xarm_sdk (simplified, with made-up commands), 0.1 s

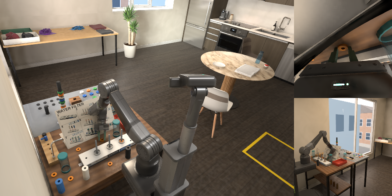R 510 119 18, -49 24 -84, -44 -90 1, 32. Base. Camera -510 480 1141, 66 -50 -56, -55 -83 8
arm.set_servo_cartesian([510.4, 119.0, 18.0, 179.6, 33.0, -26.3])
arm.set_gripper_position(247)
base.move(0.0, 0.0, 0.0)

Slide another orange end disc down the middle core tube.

arm.set_servo_cartesian([510.5, 118.9, 27.2, 179.6, 33.0, -26.3])
arm.set_gripper_position(156)
